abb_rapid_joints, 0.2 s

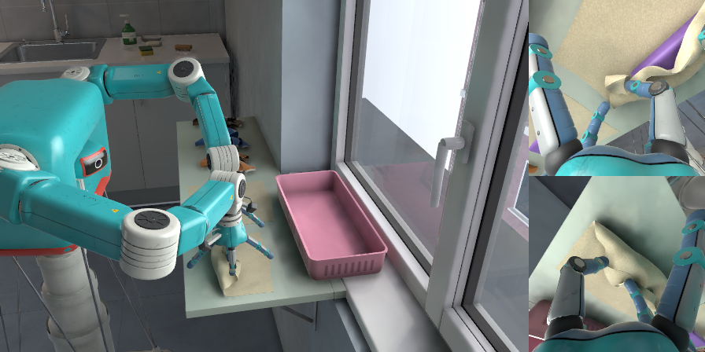R joints 73 46 -74 100 80 -83 -26, 455 -166 40, 0 0 -100, -9 100 0, 36, tips 0 -24 123, 96 0 108, 0 25 122, -96 0 108. L joints 102 15 -104 77 -73 62 -9, 444 -21 37, -1 0 -100, 9 -100 0, 36, tips 0 25 122, 96 0 109, 0 -24 123, -93 0 112. Torso joints 383. Base. Camera 465 -1093 768, 7 88 -47, 100 -8 -1
T_ROB_R: MoveAbsJ [73.1,46.1,-74.2,100.5,80.3,-82.8,-26.4], vmax, fine, tool0;
T_ROB_R: g_MoveTo 35.7;
T_ROB_R: Set_thumb [0.0,-23.9,122.9];
T_ROB_R: Set_index [96.0,0.0,108.5];
T_ROB_R: Set_middle [0.0,25.2,121.6];
T_ROB_R: Set_ring [-96.0,0.0,108.5];
T_ROB_L: MoveAbsJ [102.0,15.1,-104.2,77.3,-72.7,61.6,-8.6], vmax, fine, tool0;
T_ROB_L: g_MoveTo 35.6;
T_ROB_L: Set_thumb [0.0,24.8,122.1];
T_ROB_L: Set_index [95.8,0.0,108.7];
T_ROB_L: Set_middle [0.0,-24.2,123.2];
T_ROB_L: Set_ring [-92.7,0.0,111.7];
Set_torso [382.8];
Set_base [0.0,0.0,0.0];

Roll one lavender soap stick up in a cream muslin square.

T_ROB_R: MoveAbsJ [73.4,45.7,-74.3,99.9,80.4,-83.1,-26.7], vmax, fine, tool0;
T_ROB_R: g_MoveTo 48.4;
T_ROB_R: Set_thumb [0.0,-24.3,122.9];
T_ROB_R: Set_index [96.0,0.0,109.0];
T_ROB_R: Set_middle [0.0,38.1,125.7];
T_ROB_R: Set_ring [-95.6,0.0,108.9];
T_ROB_L: MoveAbsJ [102.2,15.0,-103.9,76.8,-72.3,62.0,-9.1], vmax, fine, tool0;
T_ROB_L: g_MoveTo 46.2;
T_ROB_L: Set_thumb [0.0,35.9,125.9];
T_ROB_L: Set_index [95.5,0.0,109.2];
T_ROB_L: Set_middle [0.0,-24.7,123.1];
T_ROB_L: Set_ring [-94.7,0.0,109.7];
Set_base [-0.1,0.0,0.0];
